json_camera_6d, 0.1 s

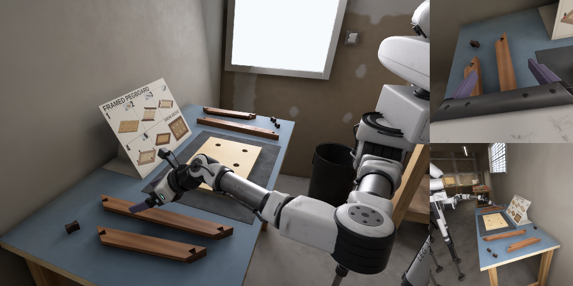R -202 153 782, -79 39 47, 28 -44 85, 110. Base. Camera 1407, 3 -88 -48
{"arm": {"position": [-0.202, 0.153, 0.782], "rotation": [-0.538, -0.809, -0.237, 0.284, -0.439, 0.852], "gripper": 0.110}, "base": [0.000, 0.000, 0.000]}

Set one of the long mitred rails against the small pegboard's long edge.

{"arm": {"position": [-0.205, 0.162, 0.790], "rotation": [-0.536, -0.811, -0.233, 0.292, -0.437, 0.850], "gripper": 0.070}, "base": [0.000, 0.000, 0.000]}
